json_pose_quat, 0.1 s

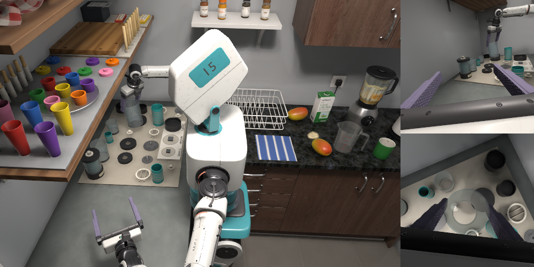R 518 -521 184, 29 -20 -94, -56 -83 1, 97. L 422 172 187, 47 -88 0, -88 -47 0, 128. Base. Camera 77 819 1105, 2 -77 -64, -100 -4 1
{"right": {"position": [0.518, -0.521, 0.184], "rotation": [0.054, 0.941, -0.287, 0.169], "gripper": 0.097}, "left": {"position": [0.422, 0.172, 0.187], "rotation": [0.364, 0.605, -0.366, 0.607], "gripper": 0.128}, "base": [0.000, 0.000, 0.000]}

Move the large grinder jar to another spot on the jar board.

{"right": {"position": [0.508, -0.469, 0.189], "rotation": [0.046, 0.945, -0.284, 0.153], "gripper": 0.093}}
